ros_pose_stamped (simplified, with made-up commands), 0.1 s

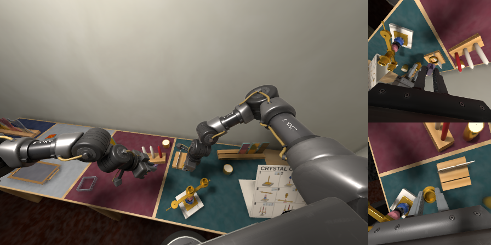R 459 -111 970, 16 29 -94, 89 -45 1, 27. L 442 54 1071, 19 -47 -86, 93 38 0, 18. Base. Camera 131 -21 1617, 71 -18 -68, -25 -97 0
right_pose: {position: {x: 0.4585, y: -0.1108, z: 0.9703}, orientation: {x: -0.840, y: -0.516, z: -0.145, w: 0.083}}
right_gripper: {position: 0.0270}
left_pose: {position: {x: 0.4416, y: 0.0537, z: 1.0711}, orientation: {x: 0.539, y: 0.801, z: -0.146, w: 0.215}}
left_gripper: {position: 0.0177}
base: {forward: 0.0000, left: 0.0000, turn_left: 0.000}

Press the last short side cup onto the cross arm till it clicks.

right_pose: {position: {x: 0.4128, y: -0.0784, z: 0.9852}, orientation: {x: -0.805, y: -0.571, z: -0.136, w: 0.089}}
right_gripper: {position: 0.0002}
left_pose: {position: {x: 0.4529, y: 0.1032, z: 1.0709}, orientation: {x: 0.496, y: 0.828, z: -0.135, w: 0.223}}
left_gripper: {position: 0.0139}
base: {forward: 0.0002, left: 0.0000, turn_left: 0.000}
